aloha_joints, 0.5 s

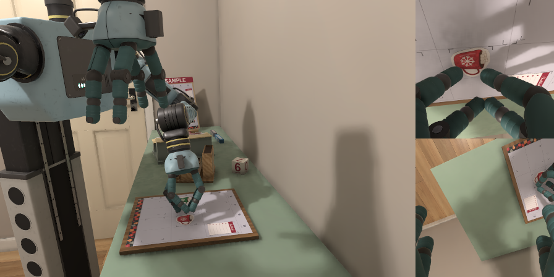R joints -19 125 30 116 123 -82 -51, 401 -283 322, 0 0 -100, 0 100 0, 112, tips 19 -66 131, 19 66 131, -19 66 131, -19 -66 131. L joints 47 13 -77 100 -141 77 99, 410 -92 53, 24 -31 -92, 93 35 12, 16, tips 18 3 129, 19 -29 131, -19 -7 131, -19 7 131. Torso joints 729. Base. Camera 597 -616 367, -24 94 -26, 97 24 -3
[0.824, 0.225, -1.340, 1.737, -2.466, 1.344, 1.726, 0.15, 0.018, 0.003, 0.129, 0.019, -0.029, 0.131, -0.019, -0.007, 0.131, -0.019, 0.007, 0.131, -0.325, 2.176, 0.532, 2.029, 2.143, -1.440, -0.891, 1.00, 0.019, -0.066, 0.131, 0.019, 0.066, 0.131, -0.019, 0.066, 0.131, -0.019, -0.066, 0.131, 0.729, 0.000, 0.000, 0.000]

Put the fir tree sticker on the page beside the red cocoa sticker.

[0.836, 0.223, -1.339, 1.757, -2.474, 1.369, 1.739, 0.15, 0.018, 0.003, 0.129, 0.019, -0.029, 0.131, -0.019, -0.005, 0.131, -0.019, 0.005, 0.131, -0.325, 2.176, 0.532, 2.029, 2.142, -1.439, -0.891, 1.00, 0.019, -0.066, 0.131, 0.019, 0.066, 0.131, -0.019, 0.066, 0.131, -0.019, -0.066, 0.131, 0.729, 0.000, 0.000, 0.000]
